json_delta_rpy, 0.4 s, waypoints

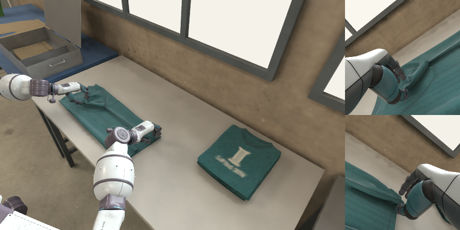R 809 -328 843, 41 -3 -91, 91 -6 41, 26, tips 21 35 153, 30 81 154, 6 81 155. L 731 177 856, 35 -2 -94, -93 6 -35, 26, tips 21 -35 153, 30 -81 154, 6 -81 154. Base. Camera 294 -903 1709, 56 48 -68, 67 -74 3

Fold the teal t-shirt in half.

{"right": {"position": {"x": -9.4, "y": 0.3, "z": 6.1}, "grip": 0.41, "thumb": {"thumb_x": 0.9, "thumb_y": -12.0, "thumb_z": 0.0}, "index": {"index_x": 0.0, "index_y": 12.2, "index_z": 0.0}, "middle": {"middle_x": 0.0, "middle_y": 12.2, "middle_z": 0.0}}, "left": {"position": {"x": -18.4, "y": 1.5, "z": 6.0}, "rotation": {"roll": 0.0, "pitch": 0.1, "yaw": 0.0}, "grip": 0.41, "thumb": {"thumb_x": -0.1, "thumb_y": 12.0, "thumb_z": 0.0}, "index": {"index_x": 0.0, "index_y": -11.7, "index_z": 0.0}, "middle": {"middle_x": 0.0, "middle_y": -11.6, "middle_z": 0.0}}, "base": {"forward": -0.1, "left": -0.1, "turn_left": 0.0}}
